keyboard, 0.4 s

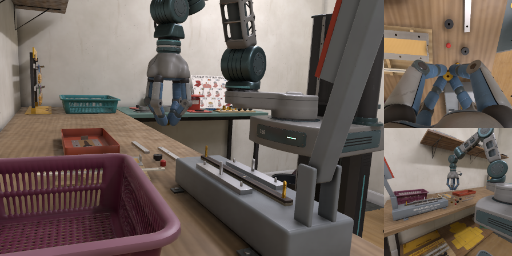R -59 99 790, 0 100 0, 91 0 -42, 14, tips 0 -16 157, 16 0 157, 0 17 157, -17 0 157. Camera 230, 1 15 99, 100 -3 0

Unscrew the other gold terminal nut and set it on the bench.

> a56 f13 w75 e42 x14
